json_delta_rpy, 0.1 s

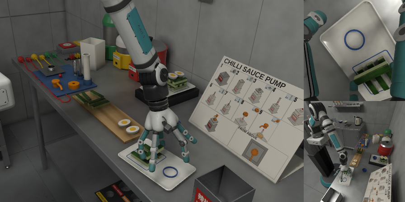R 514 -318 73, 0 -31 -95, -1 95 -31, 137, tips 0 -76 148, 101 -33 139, 46 61 147, -46 61 148, -100 -32 140. Camera -75 -787 672, 64 60 -48, 70 -71 5

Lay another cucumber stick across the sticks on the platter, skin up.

{"arm": {"position": {"x": 0.2, "y": 0.6, "z": -4.0}, "grip": 0.85}}
